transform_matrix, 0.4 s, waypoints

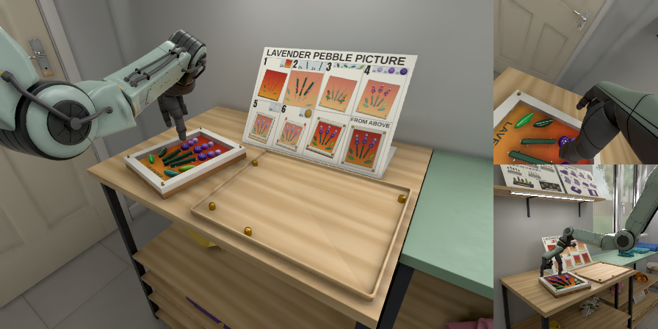R 659 122 86, 2 4 -100, 54 84 4, 57, tips 20 6 149, 20 111 151, 8 52 90, -13 48 80. Base. Camera 50 -395 416, 77 37 -52, 40 -91 -6
matrix: -0.842 0.539 0.020 0.659 0.539 0.842 0.037 0.122 0.003 0.042 -0.999 0.086; gripper: 0.057; thumb: 0.020 0.006 0.149; index: 0.020 0.111 0.151; middle: 0.008 0.052 0.090; ring: -0.013 0.048 0.080
base: 0.000 0.000 0.000

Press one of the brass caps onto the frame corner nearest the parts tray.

matrix: -0.691 0.719 0.076 0.658 0.723 0.687 0.072 0.064 0.000 0.105 -0.995 0.090; gripper: 0.033; thumb: 0.022 0.022 0.129; index: 0.020 0.095 0.139; ring: -0.013 0.048 0.079
base: 0.000 0.000 0.001
